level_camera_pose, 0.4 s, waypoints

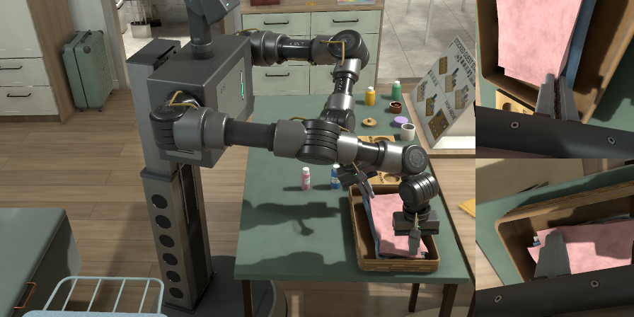R 416 1039 1048, 7 100 0, -99 7 8, 0. L 342 1023 1276, 44 90 -4, -89 44 7, 4. Base. Camera 1081, -3 56 83, 100 6 0
R604760512507600500401507508000 L585756569544590496411544507004 B500500500

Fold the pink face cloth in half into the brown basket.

R602757511503600500400503508015 L585756569544590496411544507001
